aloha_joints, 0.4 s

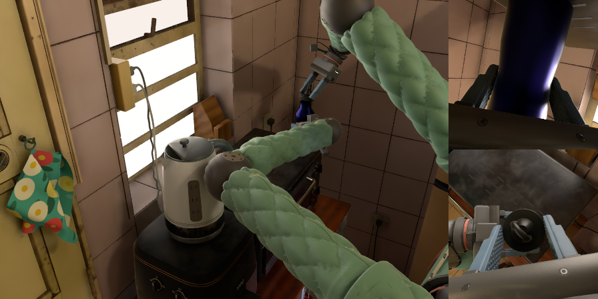R joints 134 -5 121 100 75 90 -137, 728 -553 244, 32 53 -79, 86 -51 0, 52. L joints 94 -14 -100 83 22 -56 89, 736 -548 117, 73 -59 -34, 63 78 0, 64. Torso joints 851. Camera 109 688 800, 55 -67 -50, -79 -62 -3
[1.635, -0.246, -1.739, 1.440, 0.380, -0.972, 1.550, 0.59, 2.333, -0.089, 2.119, 1.743, 1.302, 1.578, -2.398, 0.47, 0.851]

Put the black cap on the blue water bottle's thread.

[1.635, -0.247, -1.739, 1.440, 0.380, -0.973, 1.549, 0.50, 2.331, -0.087, 2.120, 1.746, 1.303, 1.576, -2.403, 0.39, 0.851]
